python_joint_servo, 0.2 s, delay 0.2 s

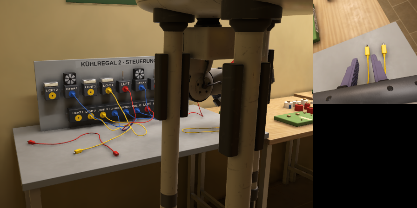R joints 87 91 -102 90 53 -89 107, 622 -512 92, -11 -62 -78, -98 17 1, 28. Torso joints 679. Base. Camera -566 554 508, 86 -45 -24, -46 -89 0
arm.servo_j([1.519, 1.586, -1.773, 1.574, 0.929, -1.557, 1.868])
arm.gripper.move(0.028)
torso.move(0.679)
base.move(0.000, 0.000, 0.000)

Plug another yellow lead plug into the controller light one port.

arm.servo_j([1.517, 1.561, -1.792, 1.522, 0.909, -1.529, 1.863])
torso.move(0.678)
